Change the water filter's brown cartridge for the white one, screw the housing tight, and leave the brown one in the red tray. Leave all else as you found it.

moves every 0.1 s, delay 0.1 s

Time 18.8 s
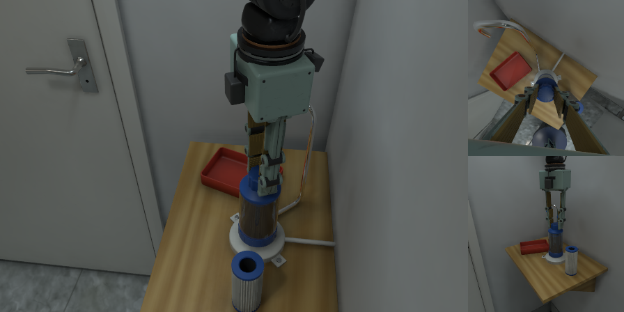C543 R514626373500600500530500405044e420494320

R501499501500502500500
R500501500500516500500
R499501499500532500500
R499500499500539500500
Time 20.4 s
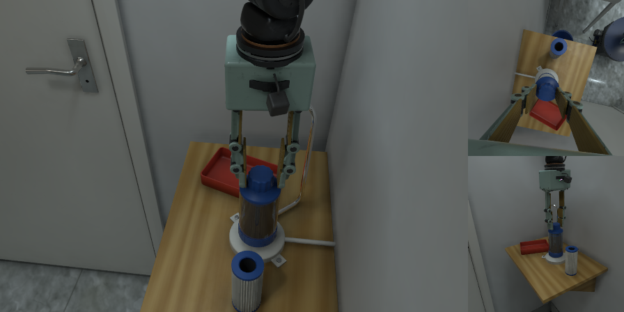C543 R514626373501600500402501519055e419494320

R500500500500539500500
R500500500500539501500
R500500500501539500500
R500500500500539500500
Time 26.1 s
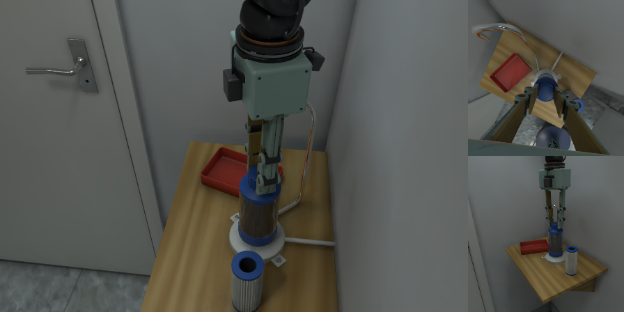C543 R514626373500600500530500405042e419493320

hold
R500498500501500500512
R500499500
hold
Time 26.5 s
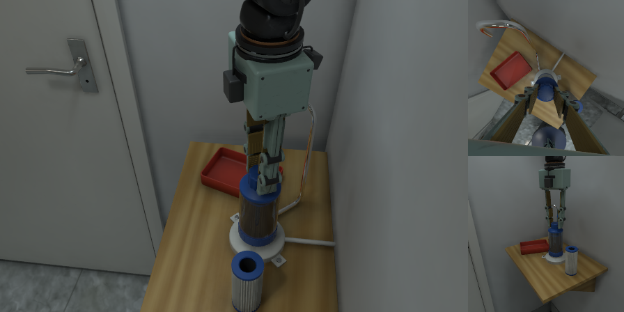C543 R514625373500600500530500405048e419493320

R500501500500503500500
R500502500500517500500
R500501500500532500500
R500500500500539500500
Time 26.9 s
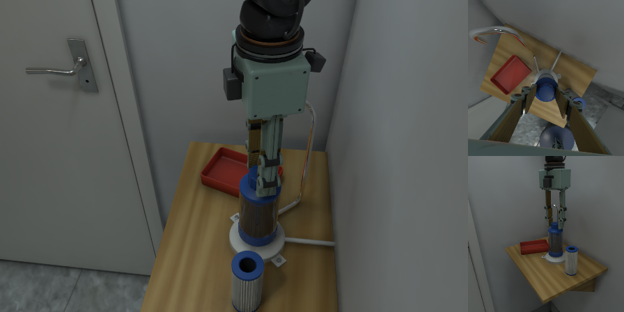C543 R514626373500600500513500401055e419493320

R500500500500539500500
R500501500500539500500
R500500500501539500500
R500500500501539500500
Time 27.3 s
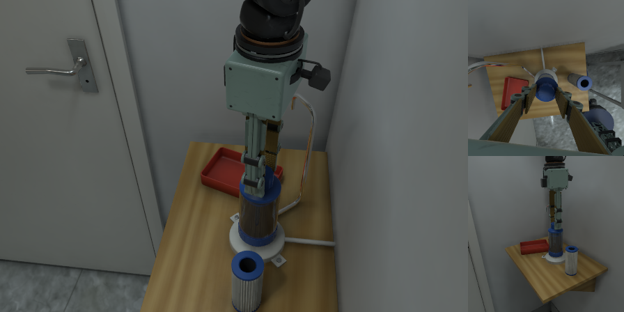C543 R514626373500600500447500415055e419493319

R500500500500539500500
R500500500500539500500
R500500500500539500500
R500499500500539500500
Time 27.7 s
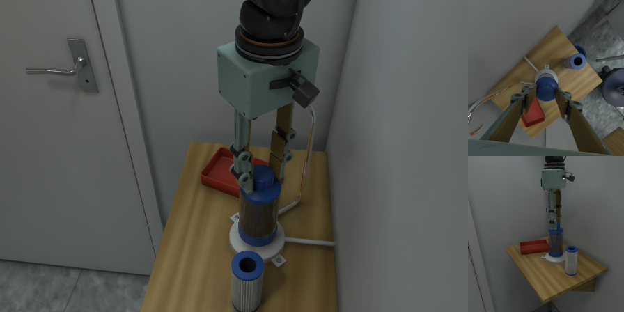C543 R514626373501600500408501460055e419493319

R500500501500539500500
R500501500500539501500
R500500500500539501500
R500500500500539500500
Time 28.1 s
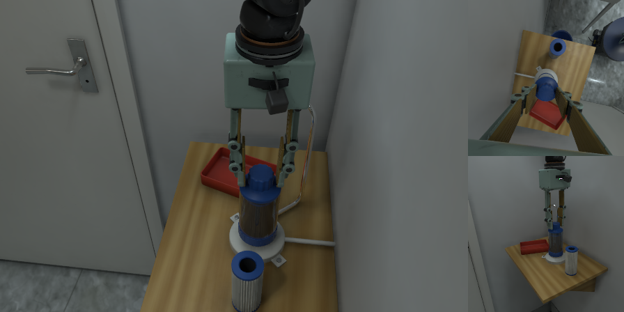C543 R514625373500600500402500519055e419494320

R500500500500539500500
R500500499500539500500
R500500500500539500500
R500500500500539500500
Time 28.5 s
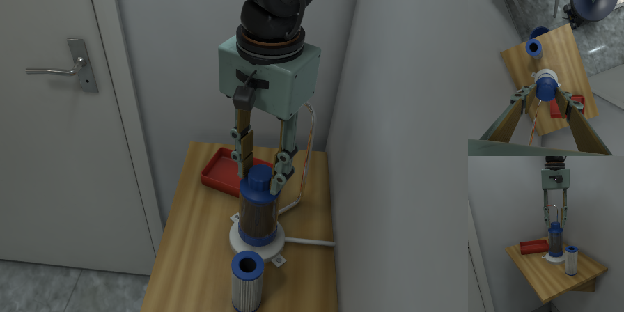C543 R514626373500600500430500571055e419493320

R500500500500538500500
R500500500500539500500
R500500500500539500500
R500500500500539500500
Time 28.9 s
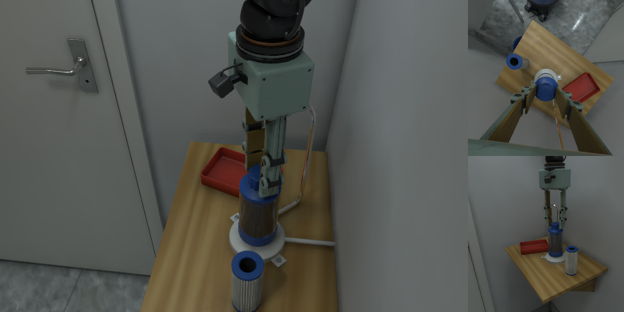C543 R514625373500600500482500598055e419493320

R500500500500539500500
R500500500500539500500
R500500500501539500500
R500500500501539500500
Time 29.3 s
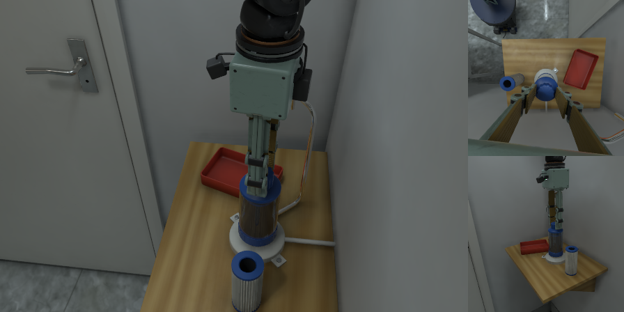C543 R514626373500600500534500594055e419494320

R500499500500539500500
R500500500500538500500
R500501500500532500500
R500500500500518500500
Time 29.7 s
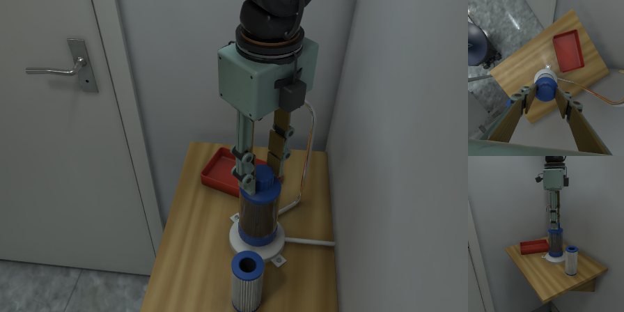C543 R514626373500600500584500555055e419493319

hold
hold
R500500500500499500479
R500500500
hold
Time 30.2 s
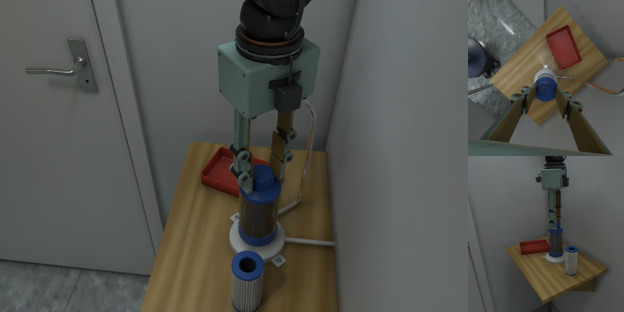C543 R514626373500600500586500551054e419493320

hold
hold
hold
R501500500500494500500
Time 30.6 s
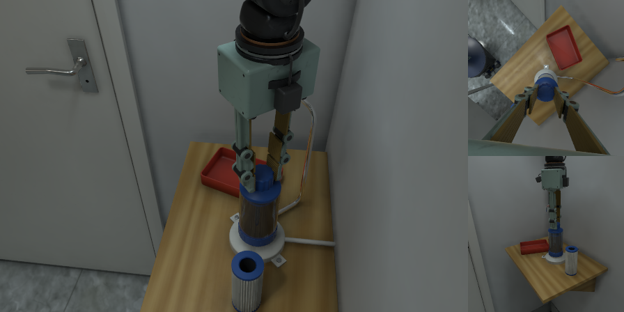C543 R513626373500600500586500551042e419493320

R501500500500479500500
R501499500500466500500
R501499500500461500500
R501499500500460500500
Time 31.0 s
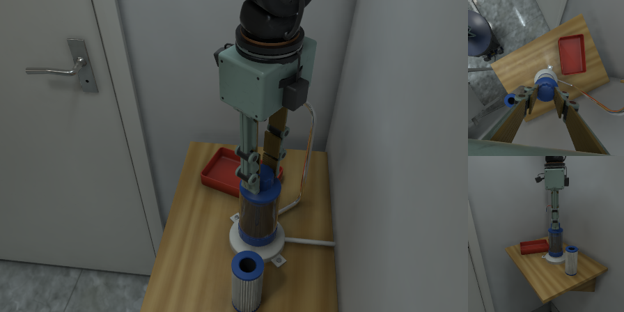C543 R513626373500600500556500583042e419493319

R501499500500460500500
R501499500500460500500
R501499500500460499500
R501499500500460499500
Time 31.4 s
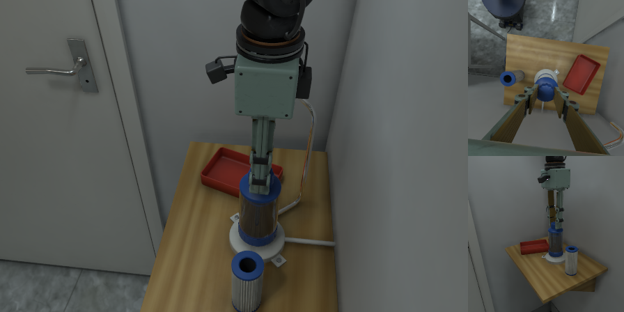C543 R513625373500600500498500600042e419493319

R501499501500460500500
R501499501500461500500
R501499501500461499500
R501499500500460499500
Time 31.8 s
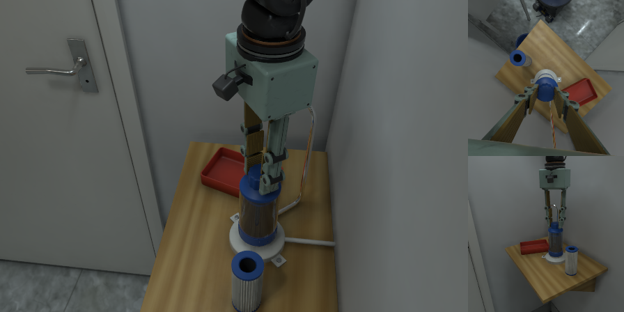C543 R513625373500600500449500586042e420494320

R501499500500460499500
R501499501500460499500
R501499501500460500500
R501499501500460500500
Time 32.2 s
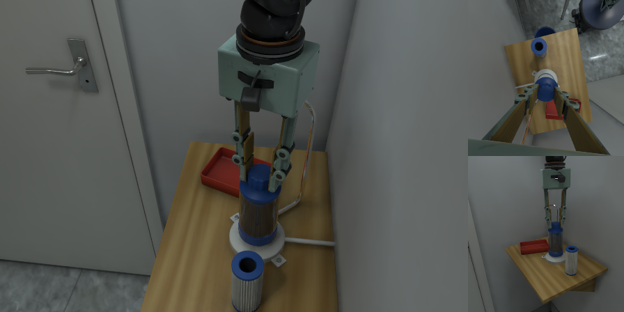C543 R514625372500600500406500534042e419494320

R501499501500461499500
R500499501501460499500
R500499501501460500500
R501499501500460500500
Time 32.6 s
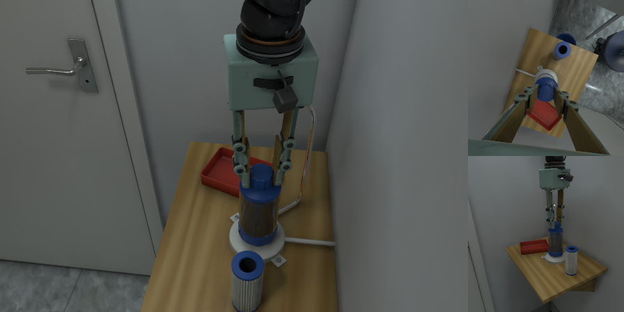C543 R514625372500600500402500482042e419493319

R500499501500461499500
R500499501500461499500
R500498501500460500500
R500498501500460500500
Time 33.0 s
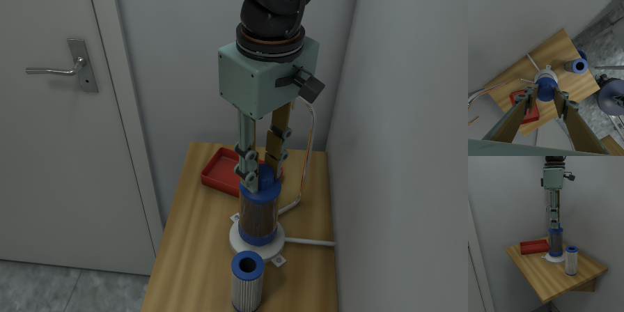C543 R514625373500600500429500430042e419493320

R500498500501461500500
R500497500500461500500
R500497501500460500500
R500497501500461500500
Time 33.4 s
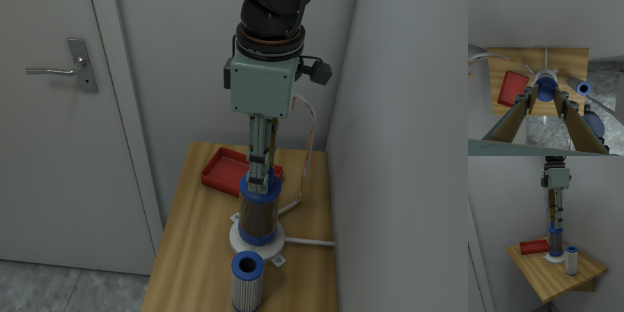C543 R514625373500600500490500401042e419493320

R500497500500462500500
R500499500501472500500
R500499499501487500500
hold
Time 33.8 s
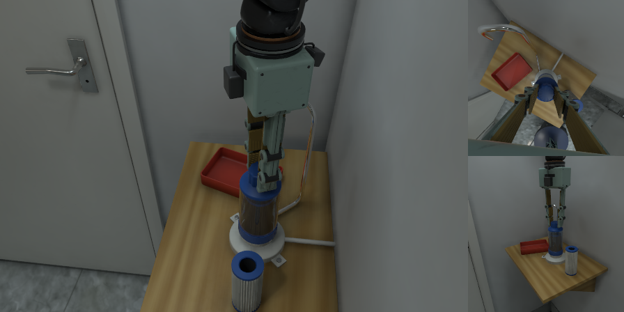C543 R514624373500600500530500404042e419493319

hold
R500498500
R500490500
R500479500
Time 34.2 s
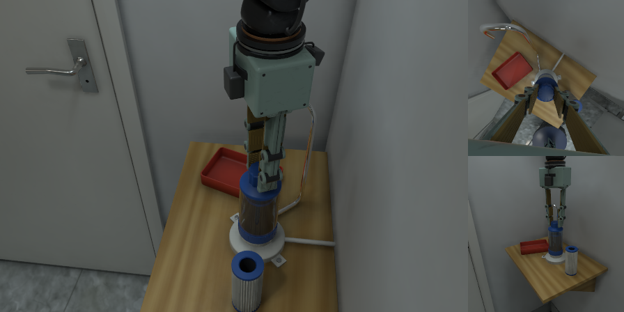C543 R514622373500600501530501405042e419492319

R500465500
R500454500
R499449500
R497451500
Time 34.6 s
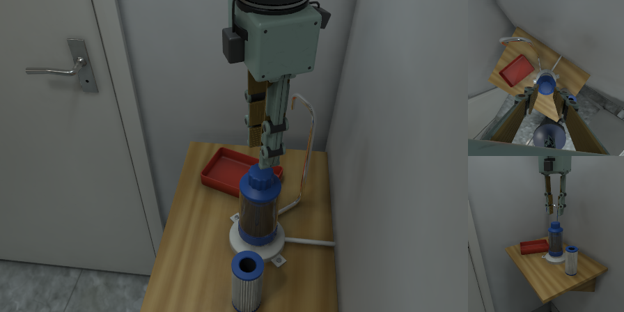C543 R513604373501600501530501405034e414486316

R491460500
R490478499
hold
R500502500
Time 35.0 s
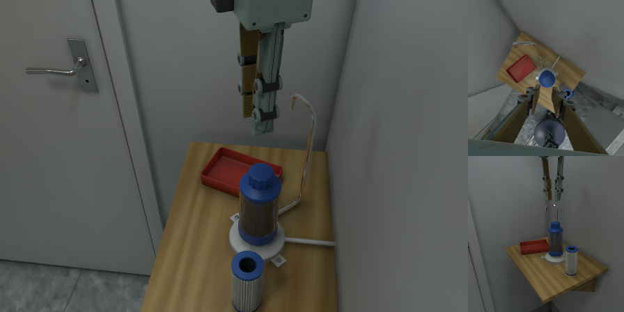C543 R511593372501600501530501405034e410481315

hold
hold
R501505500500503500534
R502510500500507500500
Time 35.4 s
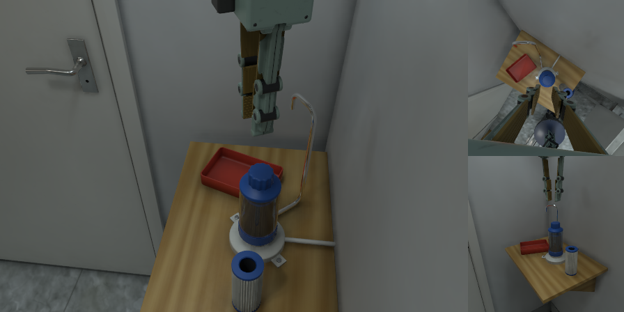C543 R511593372500600501530501405034e411481315

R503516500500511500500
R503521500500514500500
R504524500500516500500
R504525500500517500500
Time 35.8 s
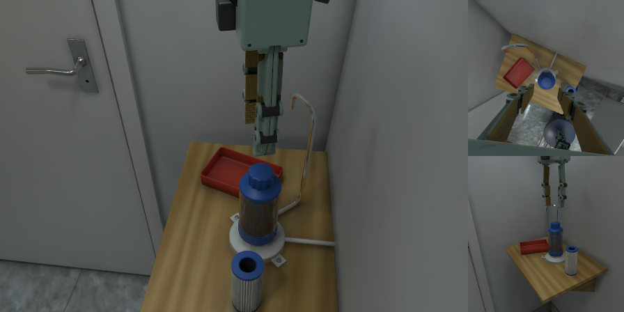C543 R512602372500600500508500400068e413485316

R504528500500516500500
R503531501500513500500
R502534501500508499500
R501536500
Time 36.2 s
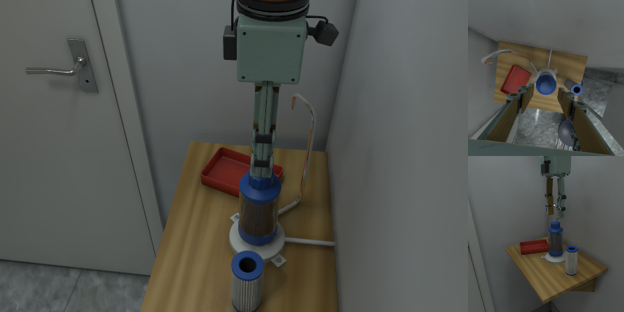C543 R514616373499600500489500401068e417490318

R500529500
R500520500
R499509500
hold
